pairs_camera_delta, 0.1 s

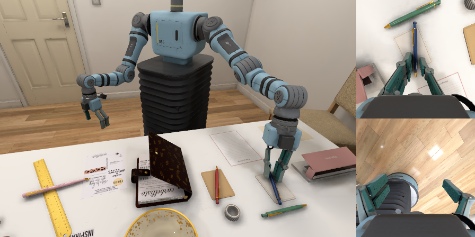R -423 24 982, -1 84 53, -85 -29 44, 120. L 285 164 567, -5 95 30, -99 -9 13, 19. Camera 1212, 1 -85 -53

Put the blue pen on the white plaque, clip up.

R: position x=+0 y=+0 z=+0 | L: position x=+0 y=-3 z=-2 rotation rx=-0.1 ry=+0.0 rz=+0.0 grip=+5
